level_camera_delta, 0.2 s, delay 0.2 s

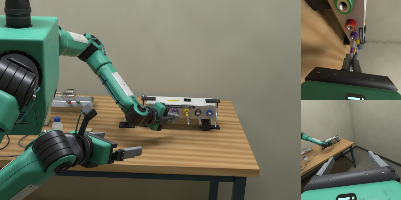R -59 511 1101, 59 25 77, 79 1 -61, 110. L 133 786 1966, 78 27 57, 32 -95 1, 9. Base. Camera 883, 1 34 94, 100 -4 0

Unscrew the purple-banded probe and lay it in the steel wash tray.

R500500500500500500500 L499494493500499505491 B500500500
